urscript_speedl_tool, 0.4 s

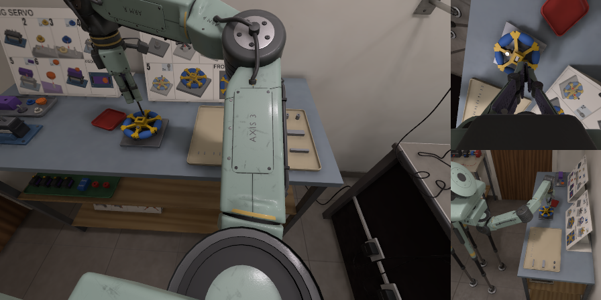R -276 350 482, 0 100 0, -41 0 91, 4. Base. Camera 488, 0 79 62, 100 0 0

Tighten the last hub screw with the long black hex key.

speedl(in_tool([0.000, -0.002, -0.018, 0.01, 0.00, -0.52]), a=5)
rq_move(255)
set_base([0.000, 0.000, 0.000])
